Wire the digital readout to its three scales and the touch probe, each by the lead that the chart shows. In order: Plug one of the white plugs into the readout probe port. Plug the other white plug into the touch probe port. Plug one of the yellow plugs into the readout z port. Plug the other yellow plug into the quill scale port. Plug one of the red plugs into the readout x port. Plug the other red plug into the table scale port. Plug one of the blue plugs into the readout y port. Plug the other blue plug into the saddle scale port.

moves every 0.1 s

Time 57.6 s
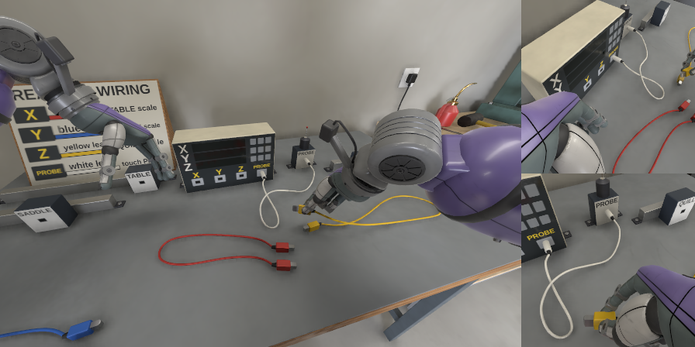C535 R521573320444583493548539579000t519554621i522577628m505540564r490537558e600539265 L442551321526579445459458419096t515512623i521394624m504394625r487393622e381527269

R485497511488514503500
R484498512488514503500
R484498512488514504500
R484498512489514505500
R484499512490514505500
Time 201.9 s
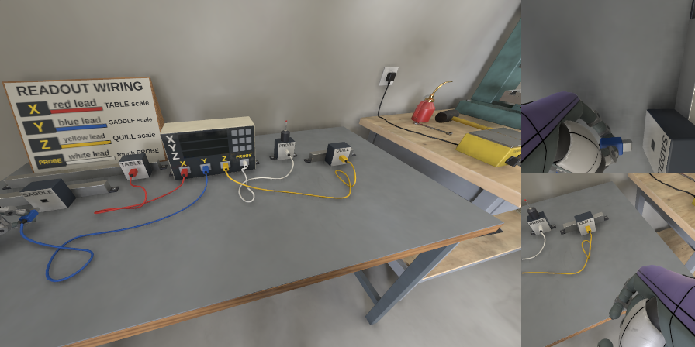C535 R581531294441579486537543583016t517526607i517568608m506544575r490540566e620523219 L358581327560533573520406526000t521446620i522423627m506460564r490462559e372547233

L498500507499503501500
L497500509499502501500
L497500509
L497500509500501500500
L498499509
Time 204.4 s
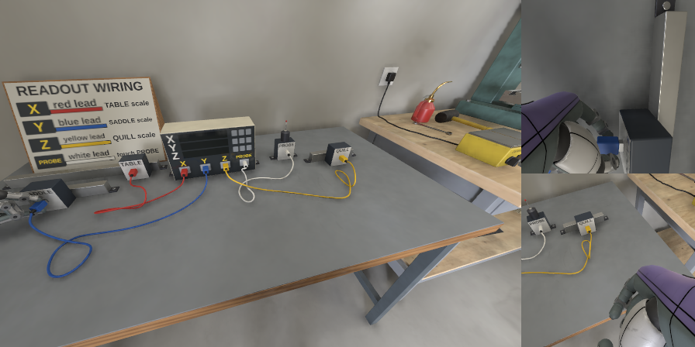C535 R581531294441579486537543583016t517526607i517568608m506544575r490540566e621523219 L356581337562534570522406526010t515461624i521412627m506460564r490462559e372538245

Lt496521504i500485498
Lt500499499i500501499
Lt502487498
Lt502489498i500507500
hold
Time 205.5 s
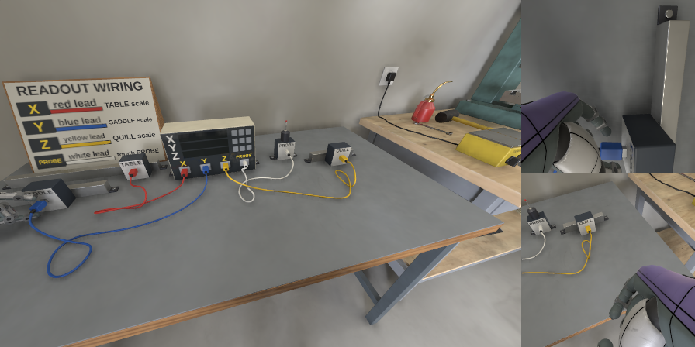C535 R581531294441579486537543583016t517526607i517568608m506544575r490540566e620523219 L353580335562534570522406526013t515463625i521410626m506460564r490462559e372539245

L493500494
L498500498
hold
hold
L499497497498501504500t501520499i494505491m501497510r500498507
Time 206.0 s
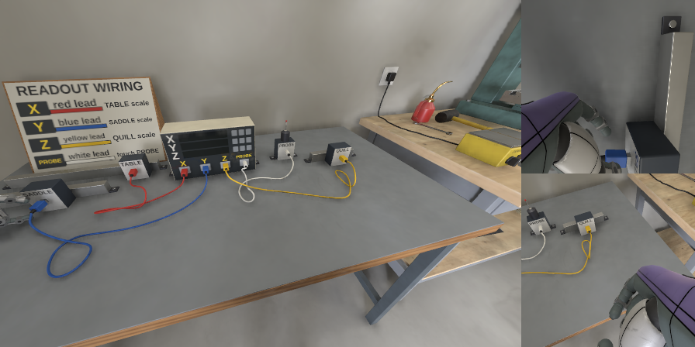C535 R581531294441579486537543583016t517526607i517568608m506544575r490540566e621523219 L351581333562535570523406527013t515464625i521411626m506460565r490462559e372539244

L499495494497501509500t501522493i495511483
L500495494496501513500t501517483i497510484m500497508
L501497494496501516500t500507484i500509491r500499502
L502499496496501516500t500501489i501510497
L504500498495501516500t501493496i501510499
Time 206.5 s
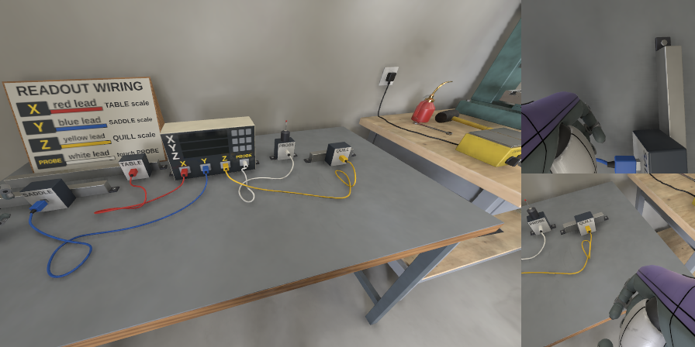C535 R581531294441579486537543583016t517526607i517568608m506544575r490540566e620523219 L351579330551555566547418532024t516482607i517429608m506456574r490460566e371542239

L506502499495501517500t501489499i500505500
L507505500495501516500t501490499i501505500e499496496
L508507501495501516500t500497498i501506497m500500499r500500499
L509508503496501515500t499506500i500502500m501500500r499500500
L509510504497501512500t500501500i500500501m501500500r500500501
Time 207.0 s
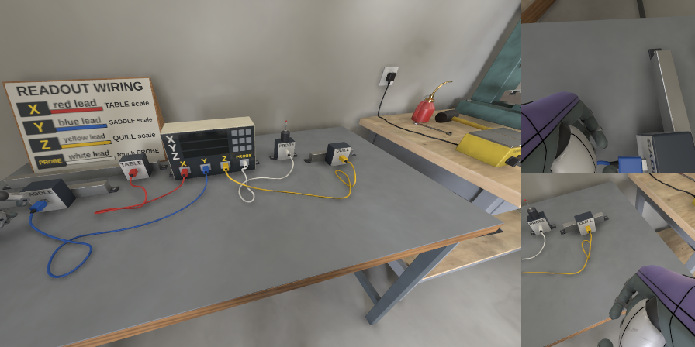C535 R581532294441579486537543583016t517526607i517568608m506544575r490540566e620523219 L354583330534572560568437537013t517474606i518436606m506456574r490460566e371541237

L510513504497501509500t501498501m500500501r500500501
L509512503t501496500m499500500
L507510503500500501500t500497499i500504498r500500499
L504506502t501488495i502513494m500500497r500500497
Lt500498499i500502499m501500500r500500499
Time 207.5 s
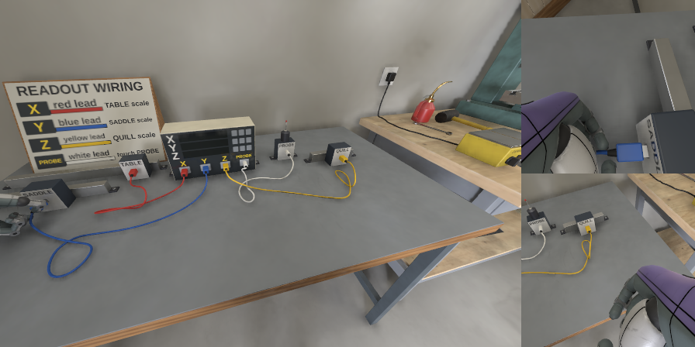C535 R581532294441579486537543583016t517526607i517568608m506544575r490540566e621523219 L358589332528576558573444538002t518466604i519443605m506457573r490460565e371540238

L500500500t500501501i499496502m500500501r500500501
hold
Lt500500501i500502501
L499499501t500496501
L499498502i501505500
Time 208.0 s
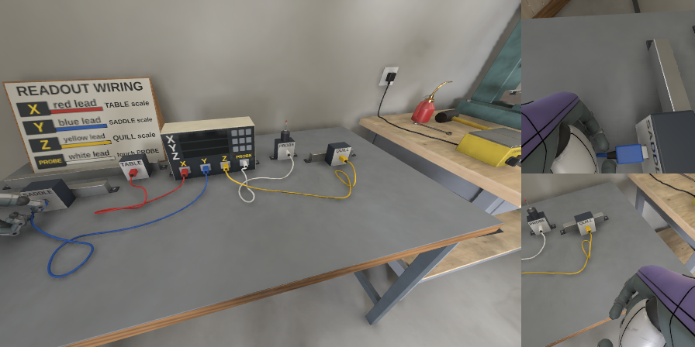C535 R581532294441579486537543583016t517526607i517568608m506544575r490540566e621523219 L358588332529576558573444538003t518467606i518440608m506457574r490460566e371540239

Lt500496500i501505500
Li501505500
Lt500498500i500505500
Lt500501500i500505500
Lt500503500i500505499
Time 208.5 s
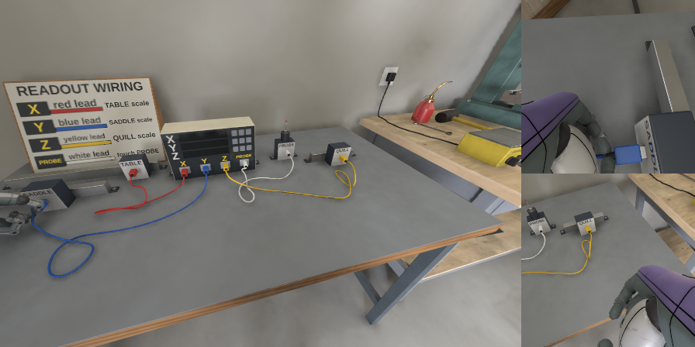C535 R581532294441579486537543583016t517526607i517568608m506544575r490540566e620523219 L358588332529576558573444538000t517466607i519446609m506457574r490460566e371540239

Li501506499
Li501505498
Lt500499500i500503499
Lt501496499i501503498m500500499r500500499
Lt501493497i501506496m500500497r500500497
L500500501t501491496i502508495
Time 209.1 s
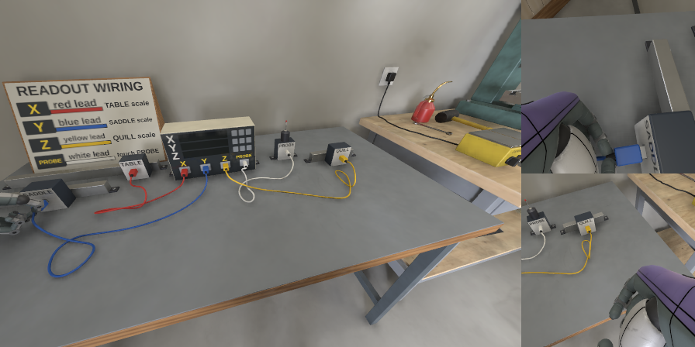C535 R581532294441579486537543583016t517526607i517568608m506544575r490540566e620523219 L358588332529576558573444538000t518466607i519448608m506457573r490460566e371540239

L499500503t501491496m500500497r500500497
L499500506m500500497r500500497
L498500508m500500497
L498499510500500500500i502509495m500500497r500500497
L498499512m500500497
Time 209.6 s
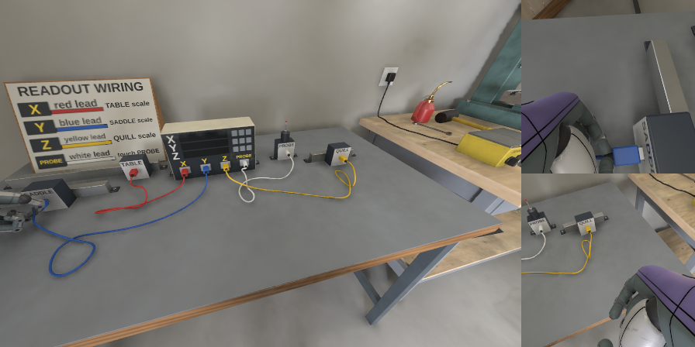C535 R581531294441579486537543583016t517526607i517568608m506544575r490540566e620523220 L357588333529577557573444539000t516465606i519448608m506456568r490460560e371539241

L498498514m500500497r500499497
L498498516
L499498515i502509495m500500497r500499498
L498498515
L498498514m500499498r500499499
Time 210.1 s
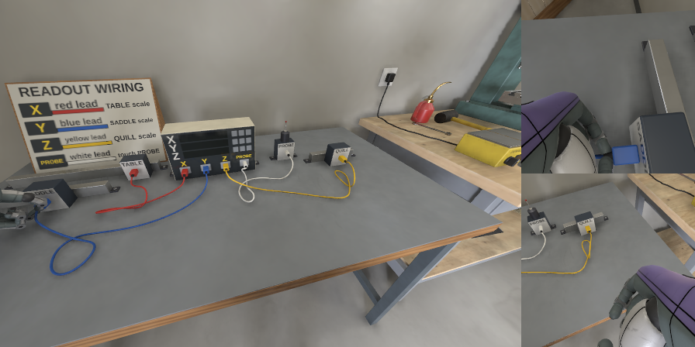C535 R581531294440579486537542583016t517526607i517568608m506544575r490540566e620523220 L357588335528577557573444539000t516464605i519448607m506456564r490458557e371538244

L499498510
L500498506
L500499503
L501499500
L502499499
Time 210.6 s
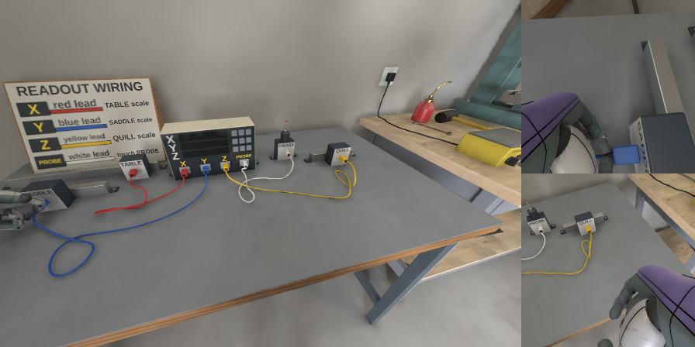C535 R581531294441579486537543583016t517526607i517568608m506544575r490540566e621523219 L357588334528576558573444538000t516464606i519448608m506455563r490458557e371539241

hold
hold
L500499501i502509495r500499499
L499499500t502497499i501503497m500500502r500500501
L497494497t501504501i499492499m500501507r500501505
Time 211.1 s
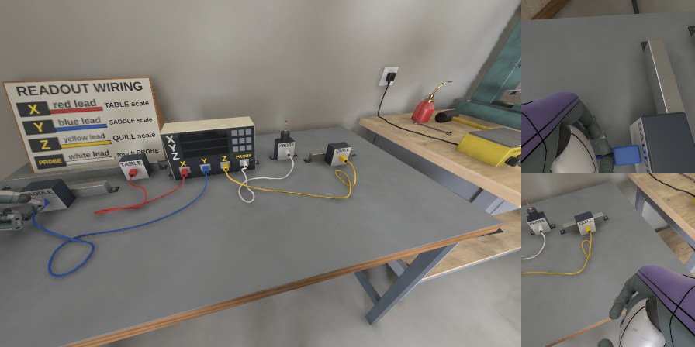C535 R581532294441579486537543583016t517526607i517568608m506544575r490540566e620523219 L357588334529576558573444538000t516465606i519447608m506456564r490457557e371539241

L494487493t501509500i498484499r500503509
L493479489t500510500i498484500m500500508r500502508
L495475486t500507500i499491500
L498470483i500497500m500500504
L502469480
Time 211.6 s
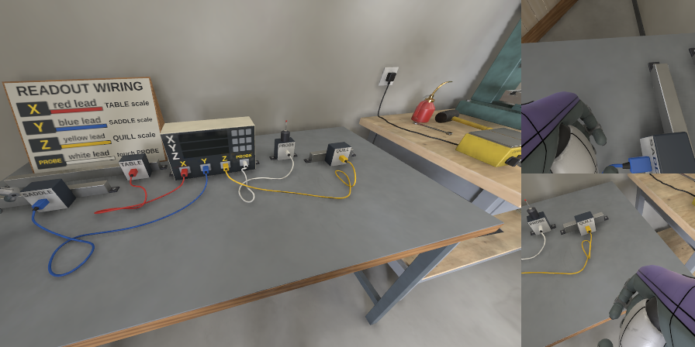C535 R581532294441579486537543583016t517526607i517568608m506544575r490540566e621523219 L355575326529576558573444538016t517475606i517431607m506456574r490460566e371542236

L504473478
L505479479e500504487
L504489488
L502497497
hold
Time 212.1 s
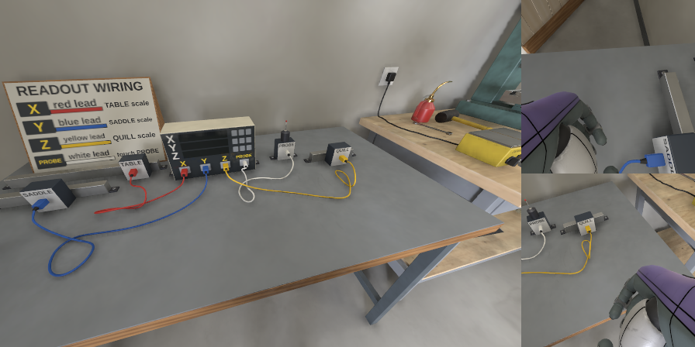C535 R581531294441579486537543583016t517526607i517568608m506544575r490540566e620523219 L356567319529576558573444538016t517475606i517431607m506457574r490460566e371544232

hold
L502493491t499503500i499497500
L504486483t498508500i498491500
L506482477t498513507i498487507
L507481475t498515513i498484515e501504487
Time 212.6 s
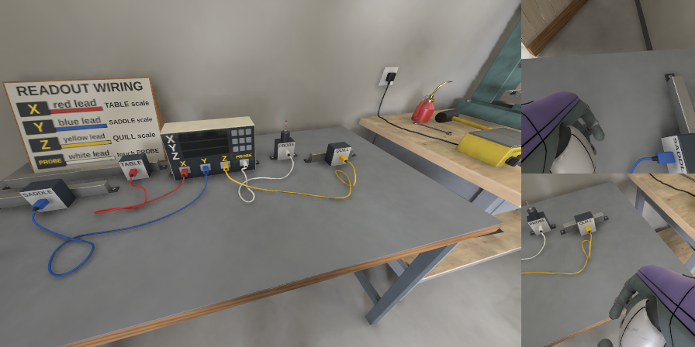C535 R581531294441579486537543583016t517526607i517568608m506544575r490540566e620523219 L358561312528576558573444538032t516485611i515420612m506457574r490460566e371546229

L507481474t500512515i499488515e500496483
L506482475t500507509i500494508e500493483
L505483479e500492486
L505486483t500501501e500492489
L503493491
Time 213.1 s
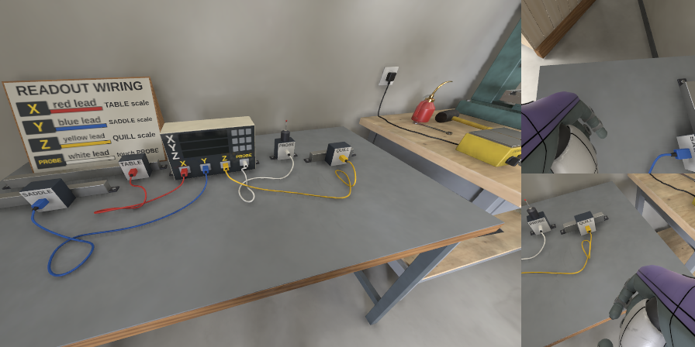C535 R581531294441579486537543583016t517526607i517568608m506544575r490540566e620523219 L361552300528576558573444538046t515495623i515411624m506457574r490460566e371543220

hold
Lt500501500
L500500500
hold
L500500500
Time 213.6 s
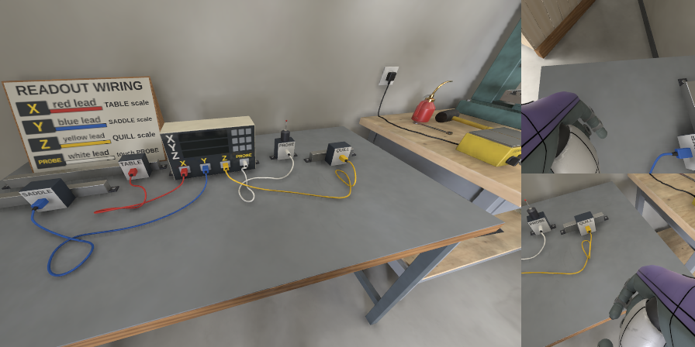C535 R581531294441579486537543583016t517526607i517568608m506544575r490540566e620523219 L361551300529576558573444538047t515496623i515411624m506457574r490460566e371543220

hold
hold
hold
hold
hold
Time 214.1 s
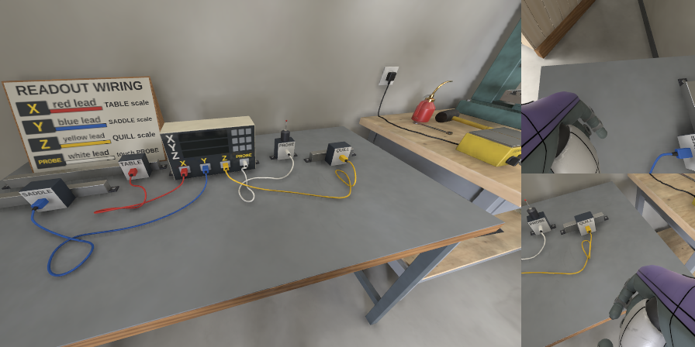C535 R581531294441579486537543583016t517526607i517568608m506544575r490540566e620523219 L361552300529576558573444538047t515496623i515411624m506457574r490460566e371543220

done
